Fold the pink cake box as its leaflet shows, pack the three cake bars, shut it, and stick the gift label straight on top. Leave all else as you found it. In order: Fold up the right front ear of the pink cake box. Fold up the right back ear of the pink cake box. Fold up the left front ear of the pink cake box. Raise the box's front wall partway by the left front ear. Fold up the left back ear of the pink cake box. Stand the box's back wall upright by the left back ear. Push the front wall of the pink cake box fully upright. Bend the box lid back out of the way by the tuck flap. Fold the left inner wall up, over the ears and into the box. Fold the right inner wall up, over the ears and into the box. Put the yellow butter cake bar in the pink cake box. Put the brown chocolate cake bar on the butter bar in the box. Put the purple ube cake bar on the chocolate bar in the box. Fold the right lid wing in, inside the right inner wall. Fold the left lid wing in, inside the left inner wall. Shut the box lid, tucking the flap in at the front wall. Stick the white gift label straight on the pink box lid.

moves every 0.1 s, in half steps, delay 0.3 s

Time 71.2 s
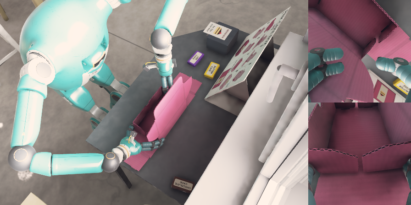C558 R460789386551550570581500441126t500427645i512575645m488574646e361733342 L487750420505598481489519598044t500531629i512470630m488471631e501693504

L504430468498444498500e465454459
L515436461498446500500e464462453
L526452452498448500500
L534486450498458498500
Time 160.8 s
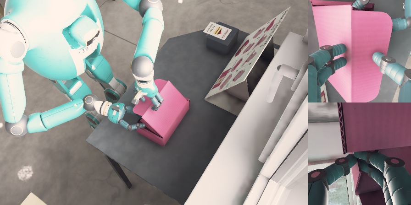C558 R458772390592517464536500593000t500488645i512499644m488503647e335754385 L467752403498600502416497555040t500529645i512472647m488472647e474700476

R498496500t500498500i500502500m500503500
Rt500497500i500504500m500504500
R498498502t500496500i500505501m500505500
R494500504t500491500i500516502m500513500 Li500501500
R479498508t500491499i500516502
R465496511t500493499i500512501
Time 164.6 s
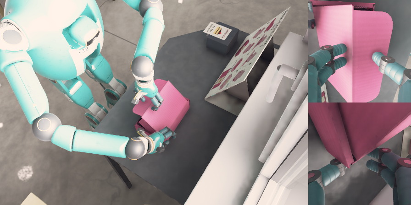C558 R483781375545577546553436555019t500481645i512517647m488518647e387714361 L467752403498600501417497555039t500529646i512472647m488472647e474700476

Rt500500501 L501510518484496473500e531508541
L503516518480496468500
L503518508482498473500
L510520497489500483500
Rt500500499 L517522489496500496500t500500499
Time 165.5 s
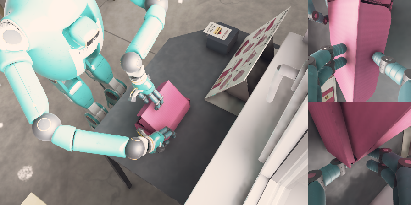C558 R483781375545577546553436555020t500481645i512518647m488518647e387714361 L471758404516598489417520552041t500530645i512472647m488472647e478703483

L494532506493500489500t500498500i500502499m500502499
L489532509487498481500t500494499i500505499m500505499
L485530509486498479500t500492498i500504499
L485528509487500481500
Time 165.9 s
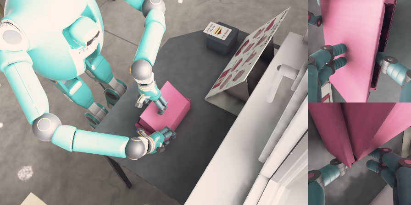C558 R483781375545577546553436555020t500481645i512518647m488518647e387714361 L472763403513599492416515553044t500533646i512473647m488472647e476705481

Ri500499500 L483524511489500483500t500493499i500505499
L481522511489500483500e503510510
L485516509493500489500
R500498498
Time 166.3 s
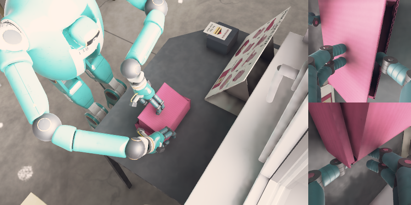C558 R483782375544577547553436555020t500481645i512518647m488518647e387714361 L469767405528594482420533550044t500532645i512471647m488471647e478710485

hold
hold
L494500504507504511500t500495499i500506499m500506499
L489498507515508519500t500498500i500502500m500503500
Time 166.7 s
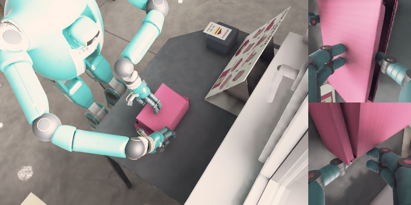C558 R483781375544577547553436555020t500481645i512517647m488518647e387714361 L468769406533592478422539549044t500532646i512471647m488470647e478710486

L489498507516506523500t500501500i500499500m500499500
L492502505516502525500t500502500i500499500m500498500
L492506503516500523500t500503500i500499500m500498500
R502498500 L492510505515500519500t500504500i500498500m500497500
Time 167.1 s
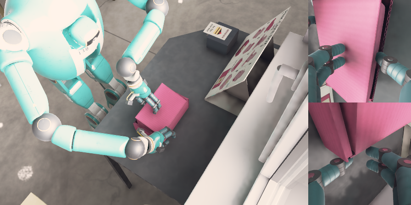C558 R483781375545577547553436555020t500481645i512517647m488518647e387714361 L466768407523596484421528554048t500533646i512469647m488468647e479709486

R510484497500498500500 L490514505511500515500t500510499i500490499m500491499
R517468493500496500500 L490518505507500511500t500508500i500490499m500491499
R509450489 L490520505505500508500t500505500i500491499m500492499
R495438482 L492522505m500494499
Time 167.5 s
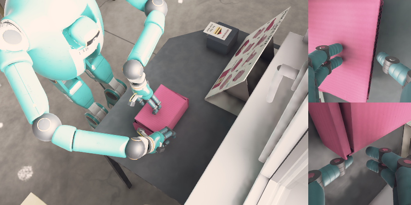C558 R484780375544577547553436556020t500481645i512517647m488518647e388713361 L464770408510599493418512556058t500538646i512464647m488463647e477710484

R488436479 L494522504i500500501
R489446485 L496518502502502502500i500502500m500497500
R494468494 L498512502i500504501m500500501
R498490498 Lm500503501
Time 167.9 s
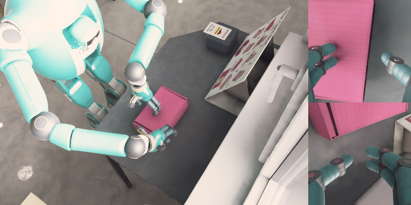C558 R484768371544577547552436556020t500481645i512517647m488518647e387707359 L462773409507600495417509556070t500543646i512455646m488455646e476712485

Li500506501m500504501
Lm500505501
Li500507500
Li500507500m500505500
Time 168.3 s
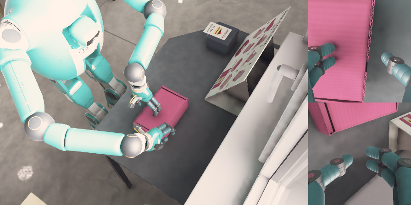C558 R483764371544577547552436556020t500481645i512517647m488518647e385705358 L462774409508600494418509556071t500543646i512455646m488455646e476712485

R502498504498500502500t500496500i500505500m500504500 L496504502504500504500t500496500i500506500m500506500
R508492525483498509500t500494500i500506500m500506500e518468501 L498480502t500488500i500512500m500512500
R514482547469494518500i500506500e536444507 L500454506t500488500i500512500m500512500
R517474562460492523500e555434516 L516440527498500500500t500488500i500512500m500512500
R517482568458494525500e568440531 L528450556498500496500t500489500i500512500m500512500
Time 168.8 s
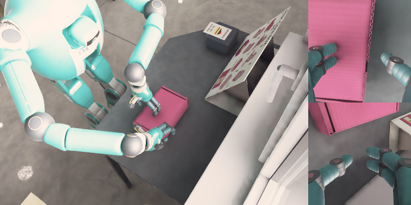C558 R483764372541580544553440559026t500478645i512521647m488521647e387703358 L462773409507600496418508556061t500539646i512461647m488460647e476712485

R519480568456494525500 L540462577496500494500t500494500i500506500m500511500
R519476566456494525500 L545472588494500494500t500495500i500505500m500505500
R517484564458494525500 L547484596496500494500i500501500m500501500e542490600
R516484557462494521500 L549484594497500492500t500495498i500504499m500502499e536484601
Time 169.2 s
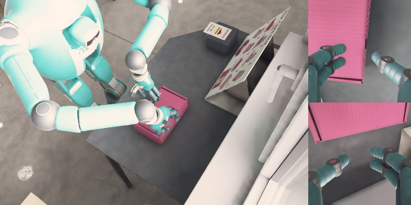C558 R487759385524595519557470576032t500475645i512524647m488524647e400690363 L468761419510599493418512556033t500525646i512475647m488474647e484707495

R509488535477496512500 L549484594495500492500t500499500i500503500m500502500e528484604
R503496510492500505500 L547484594495500492500t500501500i500502500e522484608
L547484592495500490500
R498502500 L547488592493500487500
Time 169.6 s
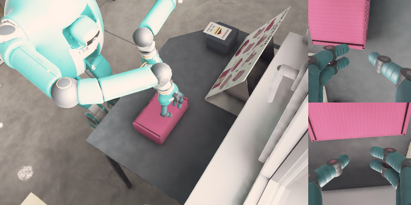C558 R490756396510599495556498583032t500475645i512524647m488524647e413684374 L477758437515598490419518556027t500521645i512477646m488477646e491705511

L549492596491500485500
L547494598489500483500
L547496596487500481500
L547500594486498479500
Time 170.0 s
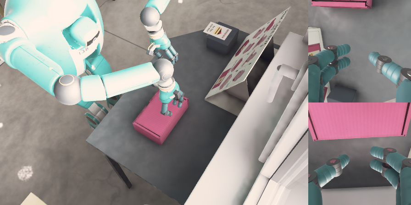C558 R490756396509599494557500582032t500475645i512524647m488524647e415683377 L489755460524596483421530554028t500523645i512478646m488478647e494701542

L549504594484498477500e448452626
L547506596482500475500
L547508598480500470500
L547510596478498468500
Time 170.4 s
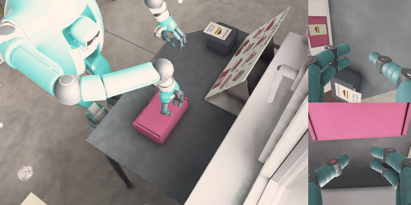C558 R490756396509599494557500582032t500475645i512524647m488524647e415683377 L500754480539588473427547549028t500523645i512478646m488478647e486693569

L545510590478498468500
L544510584480500470500
L542510582482500473500
L540510577482500473500
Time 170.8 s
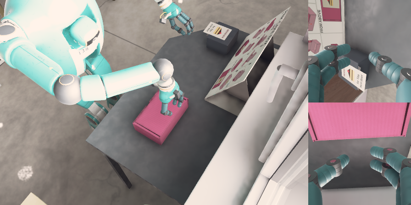C558 R490756396509599494557500582032t500475645i512524647m488524647e415683377 L509755498555575463438567541028t500523645i512478646m488478647e474683586

L536510575482500473500
L537510571484500475500
L530508558486500479500
L516504531491502487500
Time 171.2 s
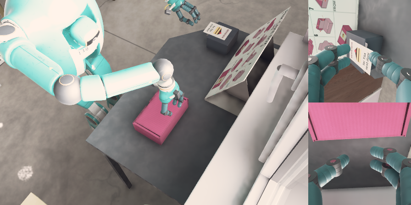C558 R490756396509599494557500582032t500475645i512524647m488524647e415683377 L519758517570554453455584530028t500523645i512478646m488478647e463673595

L505500508
hold
hold
hold
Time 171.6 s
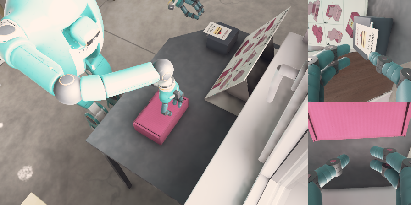C558 R490756396509599494557500582032t500475645i512524647m488524647e415683377 L523759525574544449464590525028t500523645i512478646m488478647e461673596

L504522500495498492500t500499500i500501500m500501500e493548511
L508546501489498483500t500497499i500502499m500502499
L512566503486498479500t500500501i500499500m500501500
L516568497484500477500t500497499i500502499m500502499
L521558492487500481500t500501500i500500501m500500501
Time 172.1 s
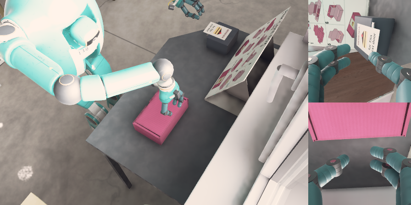C558 R490756396509599494557500582032t500475645i512524647m488524647e415683377 L524762525576540448467592522027t500523645i512478646m488478647e460683598

L527538484491500487500
L534518479
L532508478498500498500
L521502488
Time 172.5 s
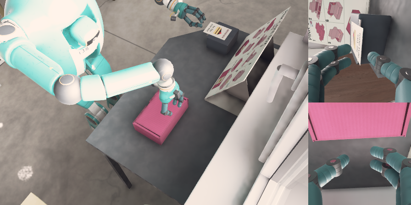C558 R490756396509599494557500582032t500475645i512524647m488524647e415683377 L528774524581523445481597513025t500521645i512479646m488479646e458705598

hold
hold
hold
hold
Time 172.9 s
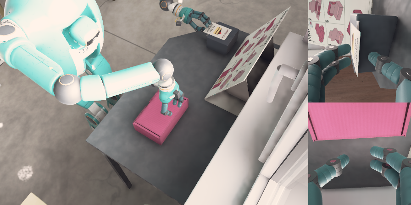C558 R490756396509599494557500582032t500475645i512524647m488524647e415683377 L533776520581520445483598511026t500522645i512479647m488479647e459709596

hold
L498500500
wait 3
Lt500496501i500506500m500506500
hold
Lt500495500i500506499m500506499
Lt500494500i500506500m500506500
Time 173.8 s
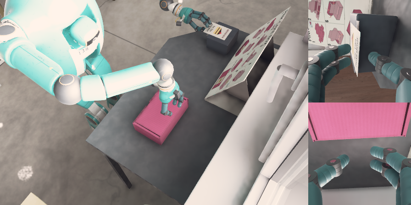C558 R490756396509599494557500582032t500475645i512524647m488524647e415683377 L533776520581520445483598511025t500522645i512480647m488480647e459709596

Lt500494500i500506500m500506500
Lt500495500i500505500m500505500
Lt500494500i500506500m500506500
Lt500494500i500506500m500506500
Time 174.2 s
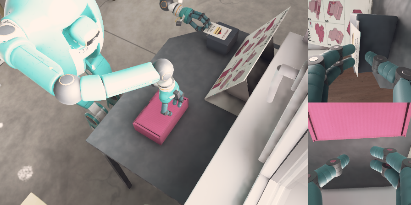C558 R490756396509599494557500582032t500475645i512524647m488524647e415683377 L533776520581520445483598511010t500515646i512487647m488487647e459709596

Lt500494500i500506500m500501500
Lt500499499i500502499m500503499
Lt500497498i500504498m500505498
hold
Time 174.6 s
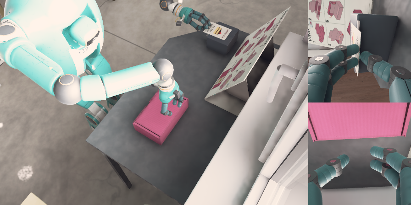C558 R490756396509599494557500582032t500475645i512524647m488524647e415683377 L533775520581520445483598511000t500508646i512492648m488491648e459709596

hold
R496500504 L502484500m500504498
R492500505500502500500 L504464498
R492498503 L504446498
L500440500t500496499
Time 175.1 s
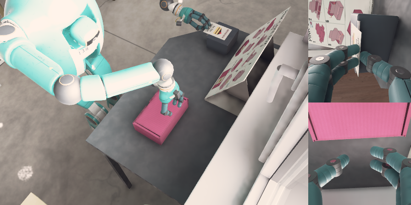C558 R490756396509599494557500582032t500475645i512524647m488524647e415683377 L533775520581520445483598511000t500508645i512492647m488492647e459708596

L490432493t500496498e510432505
L480432478
L466452449
L452478422500500498500
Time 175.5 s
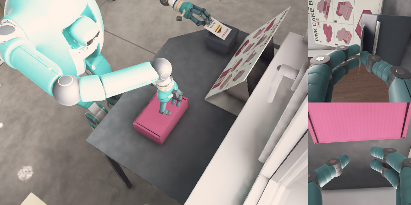C558 R488756397509599494558500582032t500475645i512524647m488524647e414683376 L533764520581521445483598511000t500508645i512493647m488493646e460696598

L447494410
L445498407e516570473
L445498405498502498500e517576465
L447498406e515584457
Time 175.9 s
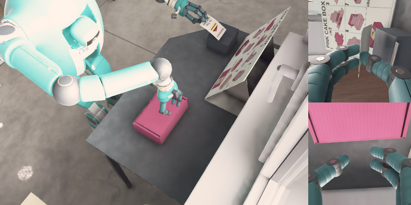C558 R488756397509599494558500582032t500475645i512524647m488524647e414683376 L525755508581520445483598511000t500508645i512493647m488493646e462699596

L447498406e514588449
L445500407500500500500e513590439
L447496408e510588429
L445498405e506586420
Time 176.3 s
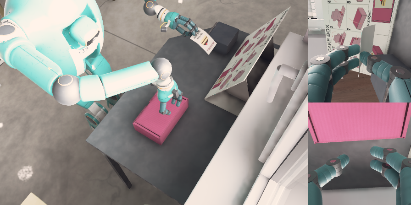C558 R488756397509599494558500582032t500475645i512524647m488524647e414683376 L513755488581519445484598510000t500508645i512493647m488493646e465717587

R500502500 L445500405498502498500e503582412
L447500408e497576408
L447500408e492568401
L447496406e488560397
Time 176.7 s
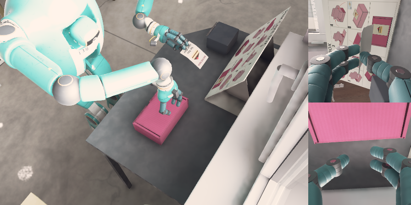C558 R489755397509599494558500582032t500475645i512524647m488524647e414683376 L501754467581518445485598510000t500508645i512493647m488493646e467735570

L445498405e484552394
L447500408500500500500e480544394
L447498408e476536396
L447500408498500498500e472528397
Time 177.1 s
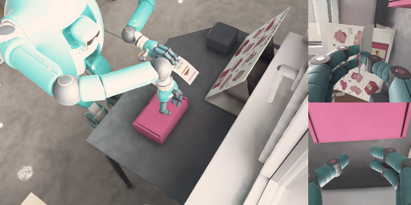C558 R489756397509599494558500582032t500475645i512524647m488524647e414683376 L490754447581517444486599510000t500508645i512493647m488493646e464749548

L445500405e468520397
L447500408e465512403
L454510420500502498500e466508421
L463524437498502498500e470506444
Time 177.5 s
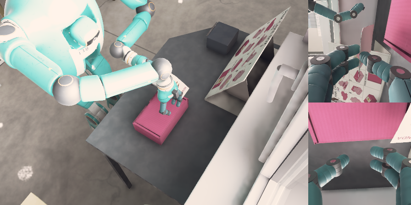C558 R489756397509599494558500582032t500475645i512524647m488524647e414683376 L478754427582516444487599509000t500508645i512493647m488493646e458755525

L479538466496502498500
L493540487496500496500
L500530500
hold
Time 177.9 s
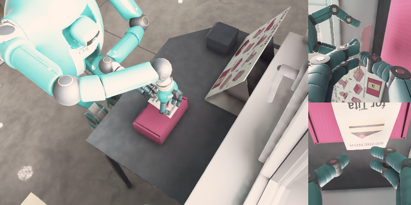C558 R488756397509599494558500582032t500475645i512524647m488524647e414683376 L468757412581514444488599508000t500508645i512493647m488493646e451757512

hold
Li500504498m500502500
R500504502 L502500502500502500500
R494518506502500502500 L500500506
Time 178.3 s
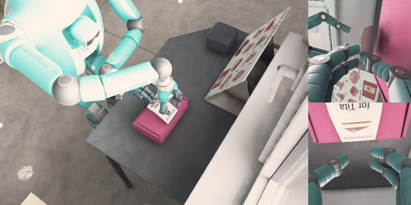C558 R489756397509599494558500582032t500475645i512524647m488524647e414683376 L468762411582512444490599507000t500508645i512493647m488493646e450757513

R487536509504500506500 L497502510500502500500
R483548511506500506500 L497508508i500502499
R483548513506500506500 L500516504
R487542509 L500520500
